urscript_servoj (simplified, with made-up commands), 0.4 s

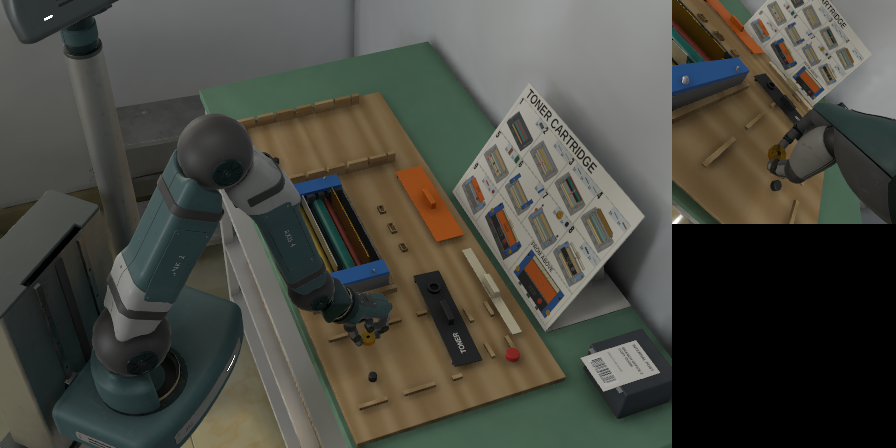R joints -49 22 143 -22 -1, 316 315 78, 1 0 -100, 65 76 1, 10, tips 15 30 124, 15 65 125, 6 45 63. Torso joints 674. Base. Camera 675 -641 1386, -29 65 -71, 92 40 0
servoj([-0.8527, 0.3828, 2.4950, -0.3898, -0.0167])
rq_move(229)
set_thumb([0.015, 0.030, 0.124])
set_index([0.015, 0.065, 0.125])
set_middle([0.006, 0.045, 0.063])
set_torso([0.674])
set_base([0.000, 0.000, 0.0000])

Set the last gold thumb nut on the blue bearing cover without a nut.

servoj([-1.0848, 0.3286, 2.4615, -0.3032, -0.0079])
rq_move(255)
set_thumb([0.016, 0.044, 0.120])
set_index([0.017, 0.052, 0.121])
